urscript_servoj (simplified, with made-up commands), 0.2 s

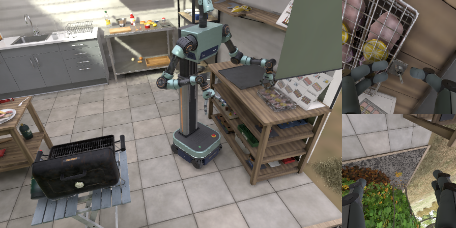R joints -19 33 136 19 -78 -32, 429 -298 961, 57 0 -82, 46 83 32, 126, tips 0 -75 146, 12 74 147, -12 74 147. L joints 11 28 86 28 -97 -9, 474 416 844, 1 0 -100, -99 12 -1, 37, tips 0 27 130, 12 -27 130, -12 -27 130. Torso joints 784. Base. Camera 1194 -1398 1870, -61 54 -58, 69 72 -6
right: servoj([-0.3386, 0.5695, 2.3785, 0.3273, -1.3595, -0.5665])
right: rq_move(0)
right: set_thumb([0.000, -0.075, 0.146])
right: set_index([0.012, 0.074, 0.147])
right: set_middle([-0.012, 0.074, 0.147])
left: servoj([0.1996, 0.4972, 1.4984, 0.4899, -1.6996, -0.1545])
left: rq_move(180)
left: set_thumb([0.000, 0.027, 0.130])
left: set_index([0.012, -0.027, 0.130])
left: set_middle([-0.012, -0.027, 0.130])
set_torso([0.784])
set_base([0.000, 0.000, 0.0000])

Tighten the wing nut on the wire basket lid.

left: servoj([0.2019, 0.4981, 1.4945, 0.4967, -1.7023, 0.3327])
left: rq_move(179)
left: set_index([0.012, -0.027, 0.131])
